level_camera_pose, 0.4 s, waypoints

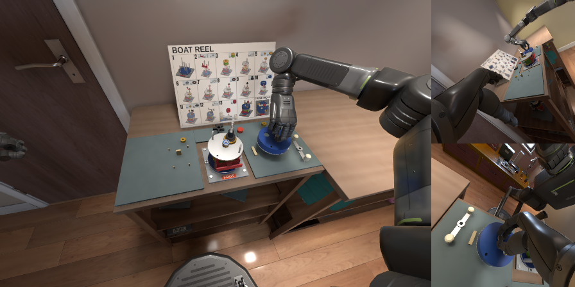R 228 375 369, 0 100 0, 4 0 -100, 10, tips 15 35 125, 24 60 126, 7 59 125, -10 42 57, -22 42 51. L -405 274 146, 40 87 31, -68 50 -53, 96, tips 15 12 123, 21 -106 124, 4 -106 125, -13 -107 122, -28 -104 102. Base. Head -13 40. Camera 460, 3 76 65, 100 -4 0
R557594342500600500504500400010t500500500i500500500m500500500r500500500l500500500 L399569286540587531432550447096t500500500i500500500m500500500r500500500l500500500 B500500500 E500500

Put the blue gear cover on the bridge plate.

R549572340500600500451500413000t502515495i499493498m500493497r501499500l501499501 L399569286539587530432550446096 E499500
